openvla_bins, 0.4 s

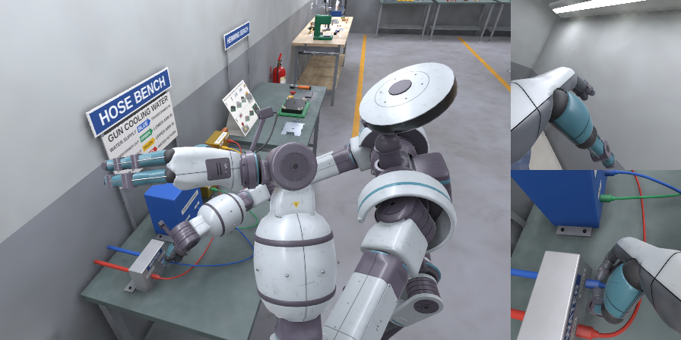R -354 378 1257, -60 75 27, 34 -6 94, 4, tips 24 40 133, 27 74 136, 9 55 79. L -191 -7 555, -86 3 50, 50 -11 86, 119, tips 21 14 152, 30 -130 154, 6 -130 154. Base. Camera 1058, -4 -82 -57

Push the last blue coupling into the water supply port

132 129 126 128 128 128 0 131 143 121 131 114 120 128 127 134 128 128 128 128 128 128 255 128 128 128 128 128 128 128 128 128 128 128 128
